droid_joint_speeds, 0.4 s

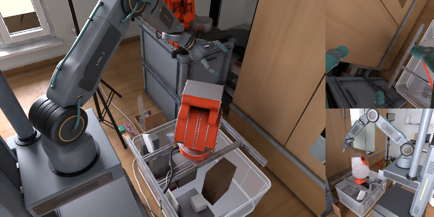R joints -23 46 91 -97 40 -87, 745 136 783, 72 -31 -62, -66 0 -75, 111, tips 0 -63 146, 55 32 147, -55 31 147. Torso joints 331. Camera 82 -550 1386, 36 63 -69, 87 -50 0

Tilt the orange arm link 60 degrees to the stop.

[-0.10, 0.43, -0.23, -0.25, 0.17, 0.33, 0.22, 0.000, 0.000, 0.000, 0.000, 0.000, 0.000, 0.000, 0.000, 0.000, 0.000]
